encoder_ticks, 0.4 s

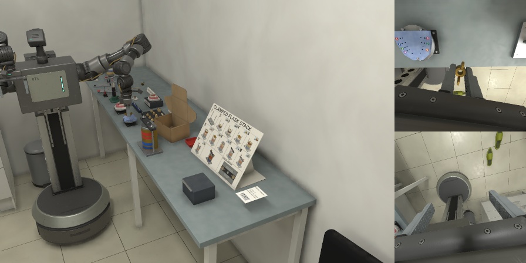R joints 142 31 -89 126 -84 53 -171, 341 -182 351, 0 0 -100, 0 -100 0, 110. L joints -37 125 33 133 -65 14 52, 375 399 119, 0 0 -100, 97 -24 0, 19. Torso joints 699. Base. Camera 2345 -129 1039, -79 40 -46, 45 89 -1
3669,2395,1036,3478,1093,2648,99,110,1633,3467,2419,3565,1312,2204,2643,19,699,0,0,2048

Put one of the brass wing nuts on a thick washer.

3668,2396,1037,3479,1094,2647,100,110,1611,3557,2447,3314,1292,2339,2489,7,699,0,0,2048
